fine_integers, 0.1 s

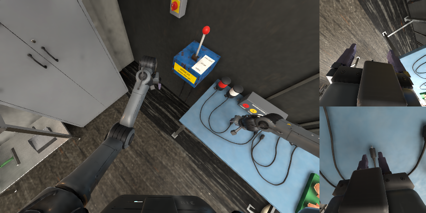R 410 -532 48, 27 -21 -94, -61 -79 0, 32. L 610 61 183, 0 0 -100, 0 -100 0, 94. Base. Camera 217 1 813, 37 1 -93, 2 -100 0
40970,-53249,4817,28322,-9576,4986,3235,60954,6083,18270,-31413,4,0,9400,0,0,0

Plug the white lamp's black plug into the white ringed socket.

41273,-53513,2654,28321,-9565,5008,3235,60937,6101,18265,-31415,3,1,9400,2,-1,1
